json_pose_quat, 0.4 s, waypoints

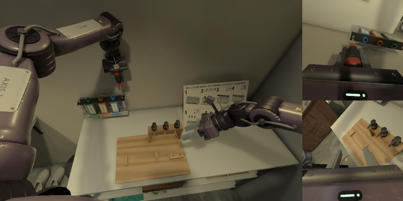R 448 -36 308, -16 73 -67, 91 -16 -38, 56. L 645 349 348, 7 3 -100, -50 86 -1, 29. Base. Head 16 47. Camera 135 22 810, 65 19 -73, 28 -96 0
{"right": {"position": [0.448, -0.036, 0.308], "rotation": [0.374, -0.743, -0.531, -0.162], "gripper": 0.056}, "left": {"position": [0.645, 0.349, 0.348], "rotation": [0.039, -0.262, 0.964, 0.006], "gripper": 0.029}, "base": [0.000, 0.000, 0.000], "head": [0.280, 0.820]}

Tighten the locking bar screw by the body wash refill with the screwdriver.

{"right": {"position": [0.447, -0.037, 0.308], "rotation": [0.375, -0.742, -0.532, -0.163]}, "left": {"position": [0.643, 0.349, 0.344], "rotation": [0.038, -0.308, 0.951, 0.004], "gripper": 0.000}}
